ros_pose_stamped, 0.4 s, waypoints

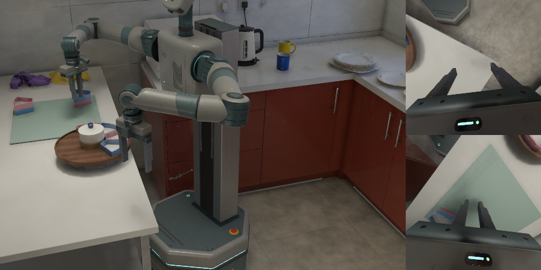R 409 -417 126, 0 1 -100, 96 28 0, 28. L 544 372 180, 0 0 -100, -26 97 0, 104. Base. Camera 1265 1701 1104, -53 -70 -48, -79 61 0
right_pose: {position: {x: 0.4092, y: -0.4171, z: 0.1259}, orientation: {x: -0.600, y: -0.800, z: -0.001, w: 0.004}}
right_gripper: {position: 0.0280}
left_pose: {position: {x: 0.5439, y: 0.3717, z: 0.1801}, orientation: {x: 0.130, y: -0.992, z: 0.000, w: 0.000}}
left_gripper: {position: 0.1044}
base: {forward: 0.0000, left: 0.0000, turn_left: 0.000}

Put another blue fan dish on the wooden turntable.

right_pose: {position: {x: 0.3809, y: -0.5275, z: 0.1163}, orientation: {x: -0.773, y: -0.635, z: 0.002, w: 0.001}}
left_pose: {position: {x: 0.5440, y: 0.3717, z: 0.1802}, orientation: {x: 0.130, y: -0.992, z: -0.001, w: 0.000}}
